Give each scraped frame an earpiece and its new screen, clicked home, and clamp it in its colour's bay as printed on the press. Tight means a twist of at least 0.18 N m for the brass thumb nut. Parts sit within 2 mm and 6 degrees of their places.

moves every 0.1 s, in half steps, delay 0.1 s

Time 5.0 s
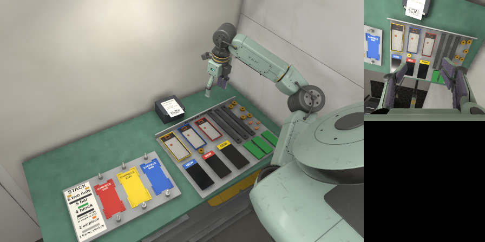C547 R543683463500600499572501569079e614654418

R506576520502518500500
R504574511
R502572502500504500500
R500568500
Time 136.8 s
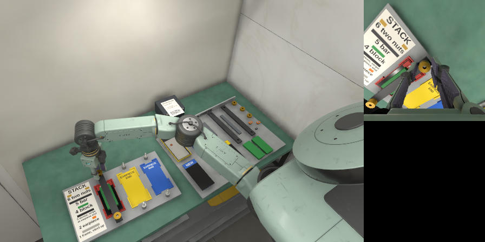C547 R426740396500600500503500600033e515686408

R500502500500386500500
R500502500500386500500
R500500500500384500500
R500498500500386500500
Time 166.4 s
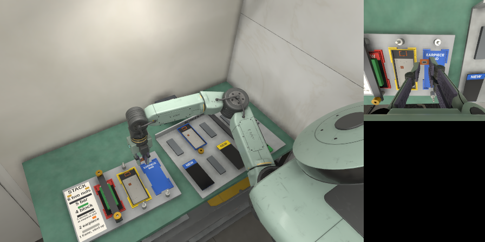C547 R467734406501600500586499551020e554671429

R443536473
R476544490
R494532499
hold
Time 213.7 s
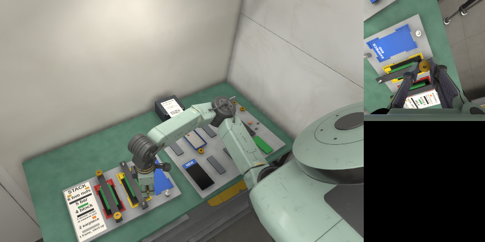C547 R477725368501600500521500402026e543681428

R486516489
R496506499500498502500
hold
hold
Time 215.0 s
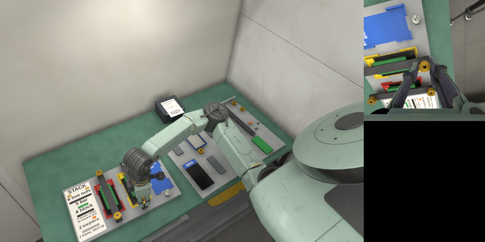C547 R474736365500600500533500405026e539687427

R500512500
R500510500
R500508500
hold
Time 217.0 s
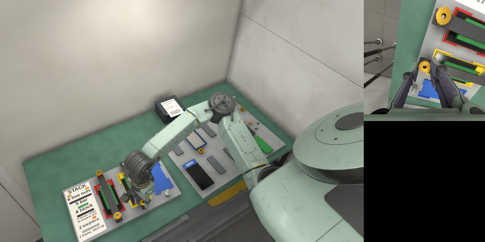C547 R475739364500600500431500572026e542672425

R500502500500616498500e494506499
R500502502500614500500
R500502502500614500500e502502502
R500502502500616500500e498506502
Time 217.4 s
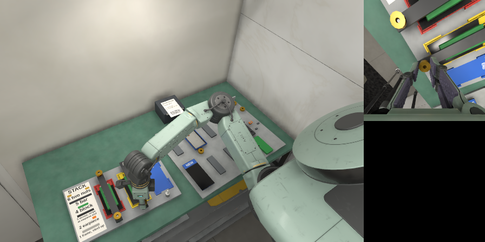C547 R474739364500600500507500600026e542671424

R500502502500616500500
R500502502500618500500e498504500
R500502502500618500500e500506502
R500502502498612500500e502500500
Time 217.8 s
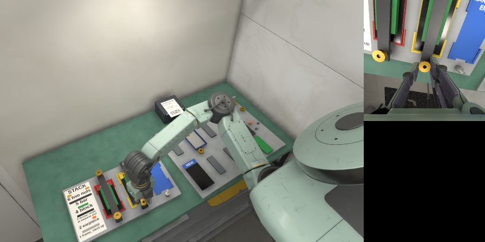C547 R474739364500600500579500561026e542671424

R500502502500614500500e500506502
R500502502500614498500
R500502502500608498507
R500502502500572500500
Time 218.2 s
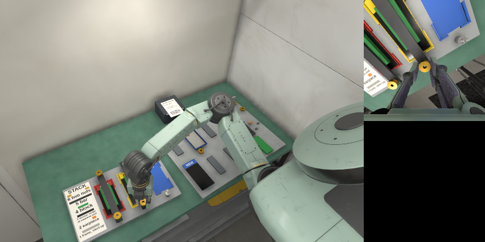C547 R474739365500600500599500484026e542672424

R500500500500522502500
R500500500500460500500e498520508
R500500498500412500500
R500500498500390500500
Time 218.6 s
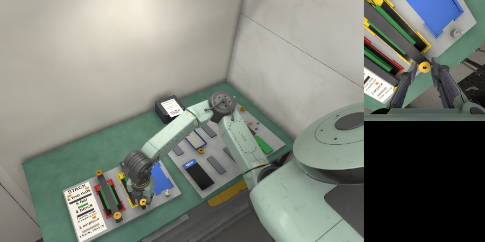C547 R474739365500600500599500484033e543670424

R500500500500386500500
R500500500500384500500
R500500500500382500500
R500500498502384500500e491532504
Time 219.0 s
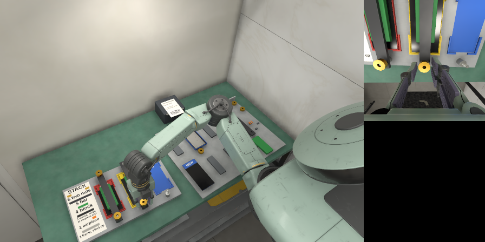C547 R474739365500600500579500561033e541677426

R500502498502384500500
R500502498500384500500
R500500500500384500500
R500500500500386500500
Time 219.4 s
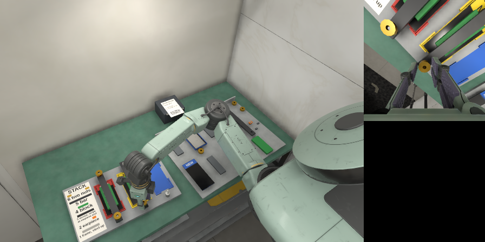C547 R474739364500600500508500600033e540683427

R500500500500384500500
R502502500500384500500e497528503
R502500500500384500500
R500500500500384500500
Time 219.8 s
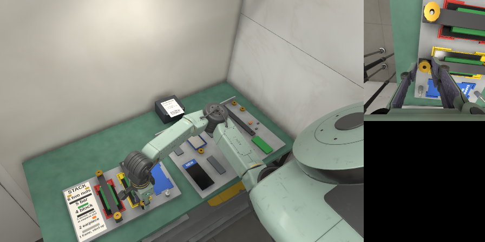C547 R475740364500600500431500572033e539688427

R498500502500386500500
R500502502500384500500
R502500500500384500500e500502500
R500500500500384500500e504486501
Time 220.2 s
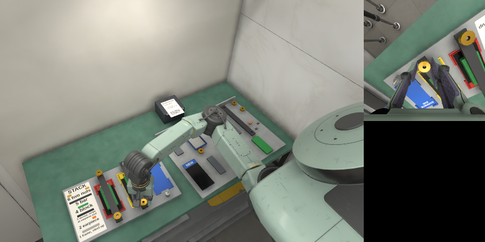C547 R475740365500600500400500498033e538692427

R500500500500386500500
R500500502500384500500
R500502502500384502500
R498500500500386502500e502496500
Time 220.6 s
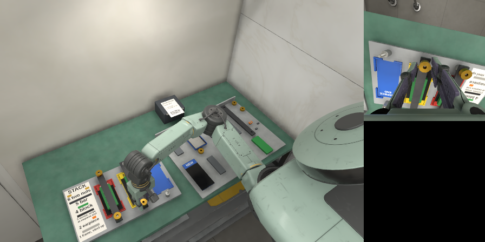C547 R475740365500600500434500425033e539692427

R500500500502384500500e500482498
R500500500502384500500
R500502500500392500491
R500502500500430500500
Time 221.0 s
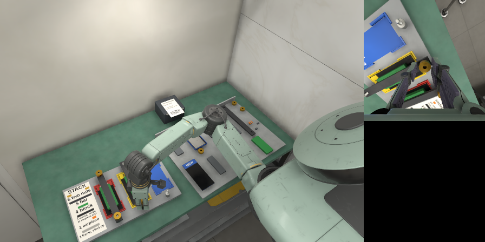C547 R475740365500600500512500401033e539691427

R500500500500474500500
hold
R500498502500500500500
hold
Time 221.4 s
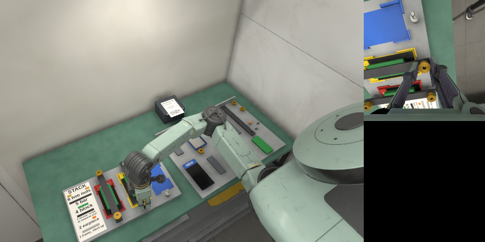C547 R475740365500600500533500405026e538693427

hold
hold
hold
R498498502500546500500
R500500502500594500500
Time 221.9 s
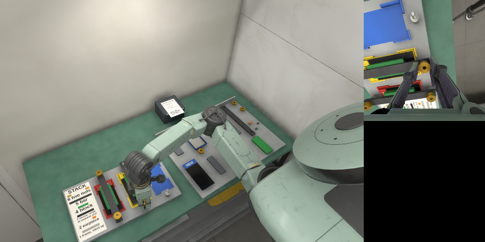C547 R475740365500600500533500406026e538693427

R500500502500614500500
R500500502500616500500
R500500502500618500500
R500500502502618500500
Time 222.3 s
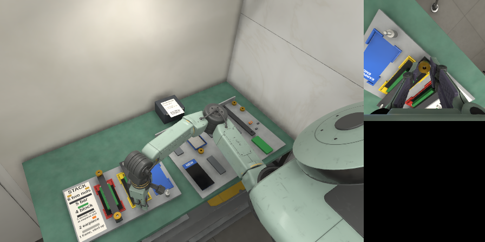C547 R475740364500600499462500407026e539689427

R500500502500618500500
R500500502500618500500
R500500502500618498500
R500500502500616498500
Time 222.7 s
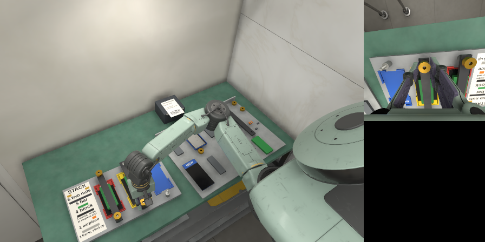C547 R475740364500600499406499466026e540684427

R502500502500618500500
R502500500502618500500
R502500500500616498500
R500500500500618498500
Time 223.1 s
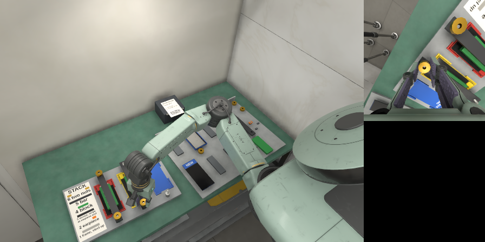C547 R474740364500600500412500547026e541678426

R500500500500618500500
R500500500500618500500e504470491
R500500500500614500500e500500500
R500498500500616498500e498506502
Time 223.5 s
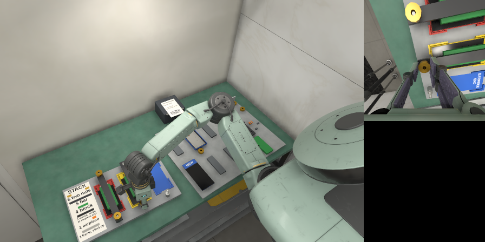C547 R474740365500600500476500597026e542671424

R500498500500614498500e498496498
R500500500500614500500e498502500
R500500500500616500500
R500500500500616500500e502490498
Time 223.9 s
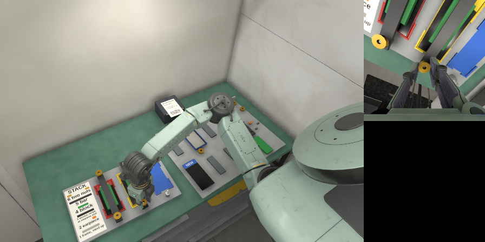C547 R474740365500600500555500583026e542672424

R500500500500614500500e500506502
R500500500500616500500
R498500500500616500500e503482495
R498500500500608500507
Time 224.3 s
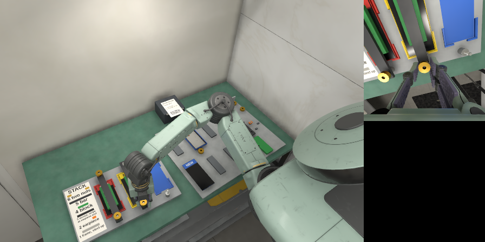C547 R474740365500600500599500514026e542671424

R498500502498572500500
R498498502500524500500
R502500500500460500500
R502500498500412500500
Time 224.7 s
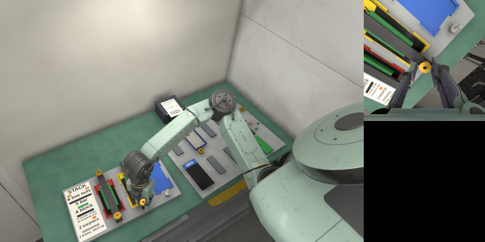C547 R474740365500600500593500464033e543667423

R500500500500390500500
R498500500500384500500
R500500498500384500500
R500500500500384500500
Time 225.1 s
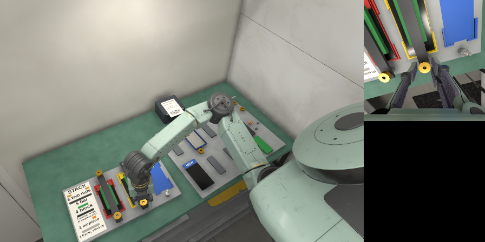C547 R474740365500600500594500534033e542673425

R500500500500384500500e494536509
R500502500500384502500
R502502498500386502500
R502500498502386500500
